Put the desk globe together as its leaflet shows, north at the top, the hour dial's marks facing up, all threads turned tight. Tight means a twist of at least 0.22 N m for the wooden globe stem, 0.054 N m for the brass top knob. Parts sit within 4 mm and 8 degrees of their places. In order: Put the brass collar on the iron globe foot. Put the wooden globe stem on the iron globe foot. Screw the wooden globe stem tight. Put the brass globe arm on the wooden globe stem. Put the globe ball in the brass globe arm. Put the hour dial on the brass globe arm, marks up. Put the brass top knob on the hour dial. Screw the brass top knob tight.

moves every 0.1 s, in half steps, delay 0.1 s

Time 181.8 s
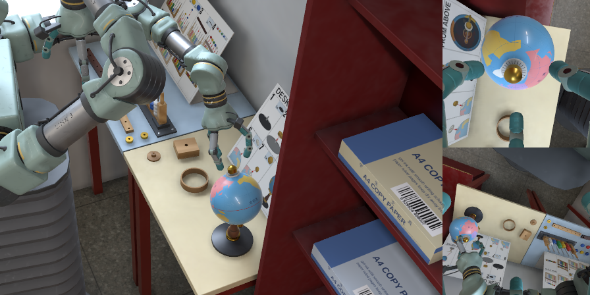C545 R437731544500600500473500596142t500418647i571541647m429541647e470694487 L523809554526590465455479413079t500548646i541476647m459477647e454748619

L478430525
L481438522
L486458514
L491476507
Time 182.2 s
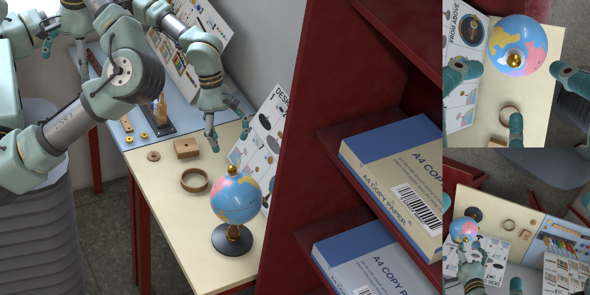C545 R437731544500600500473500596142t500418647i571541647m429541647e470694487 L520798558526590465455479413079t500548646i541476647m459476647e451741623

hold
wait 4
L496498497
L497500495
hold
